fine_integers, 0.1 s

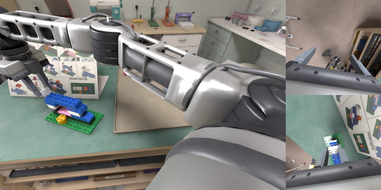R 588 -70 126, 0 0 -100, 41 -91 0, 30. L 301 471 123, 0 0 -100, 72 -69 0, 110. Base. Head -47 42. Camera 97 -61 405, 51 -54 -67, -73 -68 0
58785,-6960,12603,30706,6638,-11,3043,30058,47104,12288,28895,12317,38,11000,0,0,0,-8197,7338

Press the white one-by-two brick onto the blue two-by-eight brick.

58674,-6994,11688,30708,6639,-17,2046,30076,47077,12294,28897,12317,37,11000,0,1,4,-8189,7337
